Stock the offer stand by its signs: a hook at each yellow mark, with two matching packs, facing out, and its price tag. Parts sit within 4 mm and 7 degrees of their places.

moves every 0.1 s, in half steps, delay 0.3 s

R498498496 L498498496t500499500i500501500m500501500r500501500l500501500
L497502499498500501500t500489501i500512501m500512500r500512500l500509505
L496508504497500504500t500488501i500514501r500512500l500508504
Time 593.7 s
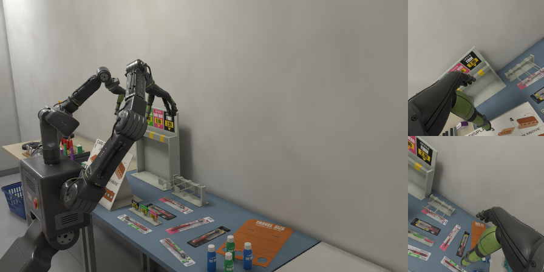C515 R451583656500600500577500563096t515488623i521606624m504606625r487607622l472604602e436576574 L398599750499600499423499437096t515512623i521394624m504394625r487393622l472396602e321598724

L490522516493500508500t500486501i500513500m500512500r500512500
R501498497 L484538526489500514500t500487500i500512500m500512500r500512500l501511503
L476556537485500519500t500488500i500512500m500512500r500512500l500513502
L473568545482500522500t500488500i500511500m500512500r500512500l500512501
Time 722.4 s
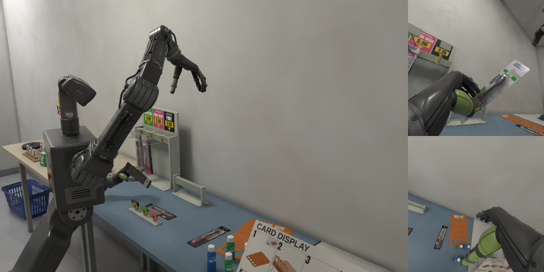C515 R482553624500600500589500545096t515488623i521606624m504606625r487607622l472604602e451545547 L410679728588513453461575447017t515469624i521437625m504438625r487442622l473440610e317639716

L448508600472448498500
L443508600473446496500
L440506598474446493500
L437504597475446490500
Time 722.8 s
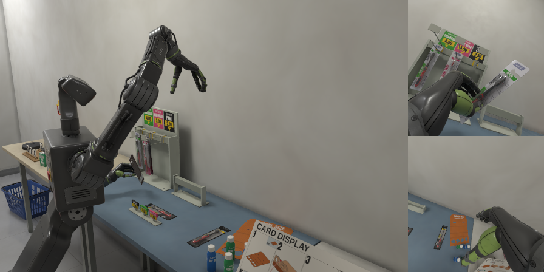C515 R482553624500600500589500545096t515488623i521606624m504606625r487607622l472604602e451545547 L402682752599510487484561423017t515469624i521437625m504438625r487442622l473440610e313637714

L435502598475446486500t501497499i500501500m501500500e496516488
L437498592474450484500
L440494589475452481500
L449490582476456479500
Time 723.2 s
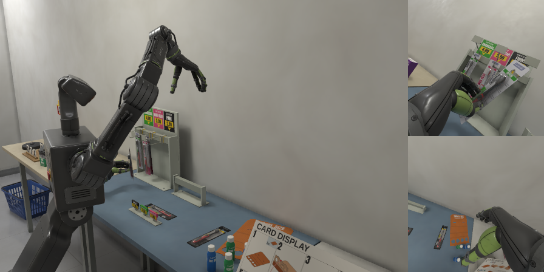C515 R482553624500600500589500545096t515488623i521606624m504606625r487607622l472604602e451545547 L388684776596507525520544413017t515469624i521437625m504438625r487442622l473440610e309639711

L468486574478464480500
L499484572485474483500
L531484570493484486500
L552486563499492489500
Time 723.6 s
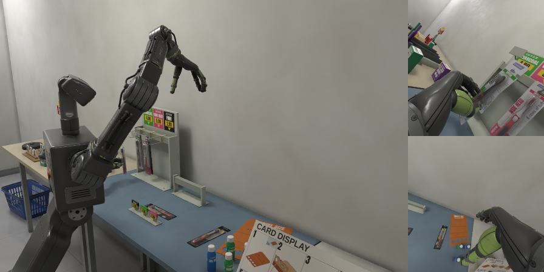C515 R482553624500600500589500545096t515488623i521606624m504606625r487607622l472604602e451545547 L374683797582503557555523420017t515469624i521436625m505437625r487442622l473440610e310643709

L561490554502498495500
L547494535
L527494518
L511494504
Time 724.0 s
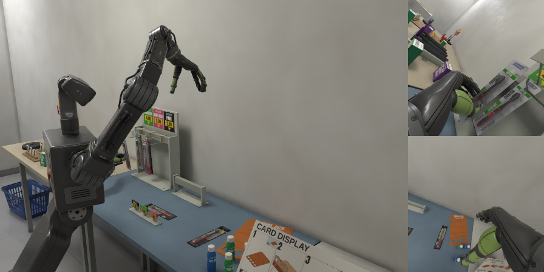C515 R482553624501600500589500545096t515488623i521606624m504606625r487607622l472604602e451545547 L378680813574498567567511427017t516469624i521436625m505437625r487442622l473440610e321650711

hold
hold
hold
hold
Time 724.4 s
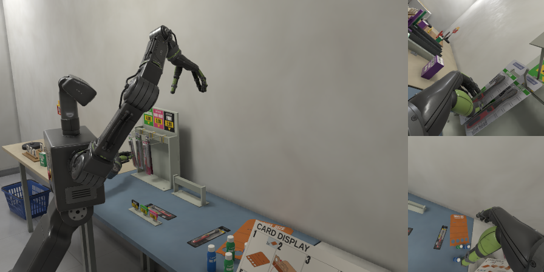C515 R483553624500600500589500545096t515488623i521606624m504606625r487607622l472604602e451545547 L385680819574497567567511427017t516469624i521436625m505437625r487442622l473440610e329654713

hold
L501496497502500499500
hold
L498496496
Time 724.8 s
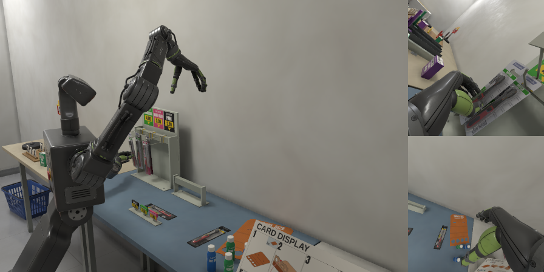C515 R482553624500600500589500545096t515488623i521606624m504606625r487607622l472604602e451545547 L385680818574497567567511426017t516469624i521436625m505437625r487442622l473440610e329654713

hold
hold
hold
L501494497498498501500
L501492497496498502500
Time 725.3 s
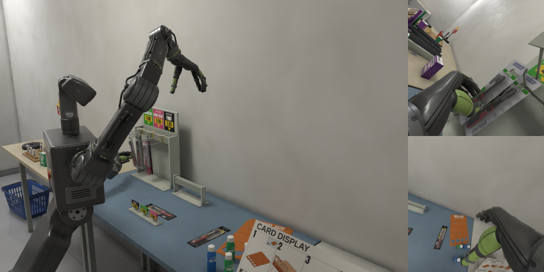C515 R482553624500600500589500545096t515488623i521606624m504606625r487607622l472604602e451545547 L385680818574497567567511427017t516469624i521436625m505437625r487442622l473440610e329654713

L503490496496496504500e494490505
L503490496494494505500
L505488497492494506500
L505490497492496506500
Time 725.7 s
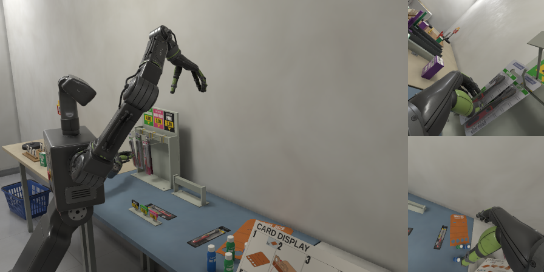C515 R482553624500600500589500545096t515488623i521606624m504606625r487607622l472604602e451545547 L386680818573499568568510427017t516469624i521436625m505437625r487442622l473440610e329654713

L504490498496496504500
L501494497497496504500
L504494494
L504494491
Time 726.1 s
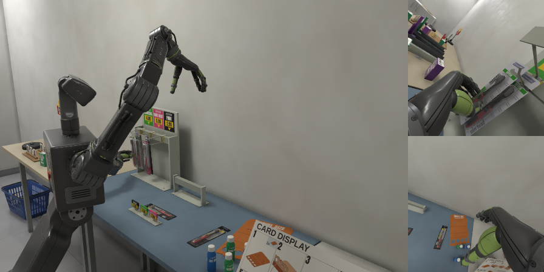C515 R482553624500600500589500545096t515488623i521606624m504606625r487607622l472604602e451545547 L387678818570506571570510429017t516469624i521436625m505437625r487442622l473440610e327651714

L509496487
L513498482
L514496479
L512496480
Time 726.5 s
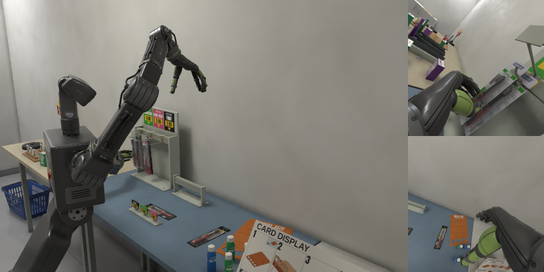C515 R482553624500600500589500545096t515488623i521606624m504606625r487607622l472604602e451545547 L388678818569507572571510430017t516469624i521436625m505437625r487442622l473440610e327651714

L511496486
L508498489
L504500494
L501504497
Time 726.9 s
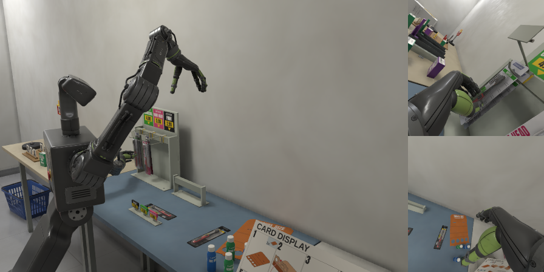C515 R482553624500600500589500545096t515488623i521606624m504606625r487607622l472604602e451545547 L391678814569507572571510430017t516469624i521436625m505437625r487442622l473440610e327652713

L499504498
L499504498
hold
hold
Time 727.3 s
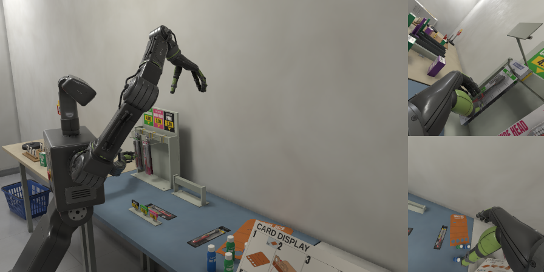C515 R482553624500600500589500545096t515488623i521606624m504606625r487607622l472604602e451545547 L392679813569507572571510430017t516469624i521436625m505437625r487442622l473440610e327653713

hold
Lt500499500
Lt501500500i500501500
Lt500502500i500498500m500498500r500498500l500498500
Lt500504500i500495500m500495500r500495500l500495500
Lt500504500
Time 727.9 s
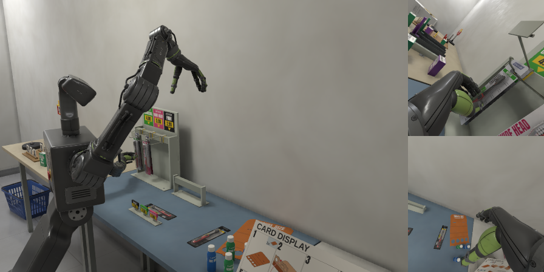C515 R482553624500600500589500545096t515488623i521606624m504606625r487607622l472604602e451545547 L392680813569507572571510430017t516469624i521436625m505437625r488442622l473440610e328654713

Lt500503500m500496500r500491500l500492500
Ll500493500
Lt499501500
Li500501500
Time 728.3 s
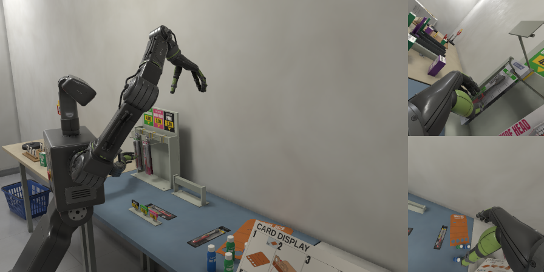C515 R482553624500600500589500545096t515488623i521606624m504606625r487607622l472604602e451545547 L391680813569507572571510430025t516472624i521432626m505433625r487438622l473436610e328654713

hold
L498498496t500501500
hold
L497498495
L498496496
hold
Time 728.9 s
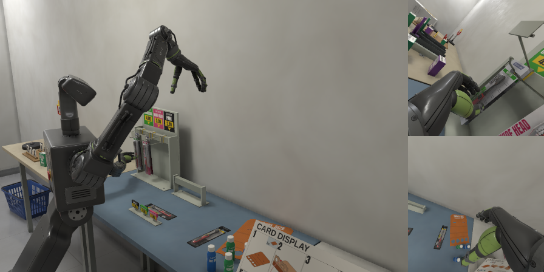C515 R482553624500600500589500545096t515488623i521606624m504606625r487607622l472604602e451545547 L391680813569507572571510430028t515474624i521432626m505431625r487431622l473429610e328654713

hold
hold
L490496489
L484498481498502501500
L486506471498506510500
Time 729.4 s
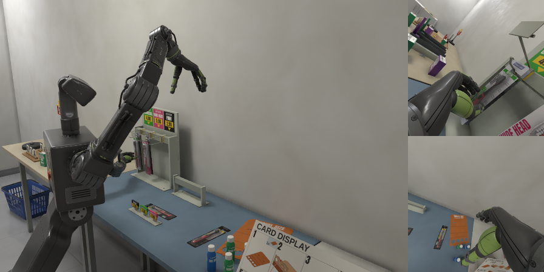C515 R482553624500600500589500545096t515488623i521606624m504606625r487607622l472604602e451545547 L391680813569507572571510430028t515475624i521432626m505431625r487431622l473429610e327654713

L494518461497512520500
L505532453497518533500
L519542448495524543500
L530548440493532548500e481454516
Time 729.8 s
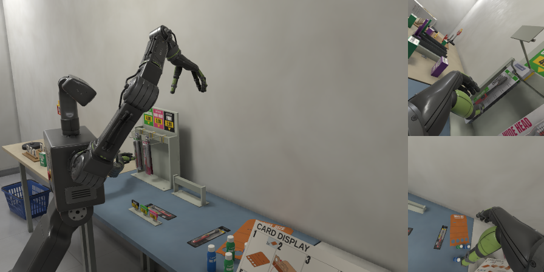C515 R482553624500600500589500545096t515488623i521606624m504606625r487607622l472604602e451545547 L389681810570510570569511429028t515475624i521432626m505431625r487431622l473429610e323652712

L536546435493536548500
L541544430493540548500
L544540428494544546500
L549532424497548542500
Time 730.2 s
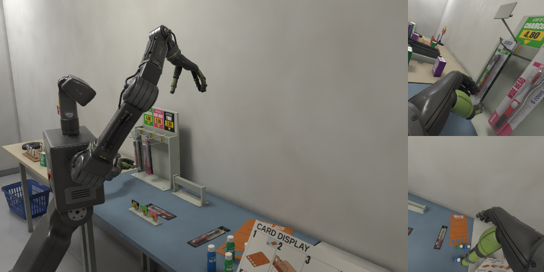C515 R482553624500600500589500545096t515488623i521606624m504606625r487607622l472604602e451545547 L393691798575535556550526417028t515475624i521432626m505431625r487431622l473429610e317644714

L552524422497548539500
L557514422500550536500
L557506422503554532500
L553500424503554528500
